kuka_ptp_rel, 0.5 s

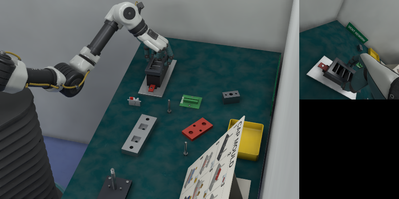R joints 52 -8 77 -40 -101 49, 616 -266 81, -2 -2 -100, 49 -87 1, 51, tips 16 10 125, 23 77 125, 6 77 125, -10 42 56, -22 42 51. Torso joints 243. Base. Camera -381 -1310 1200, 50 55 -67, 71 -70 -4

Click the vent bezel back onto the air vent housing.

PTP_REL {A1 -1.05, A2 -0.02, A3 -0.39, A4 0.09, A5 1.17, A6 0.83}
GRIP(36.9)
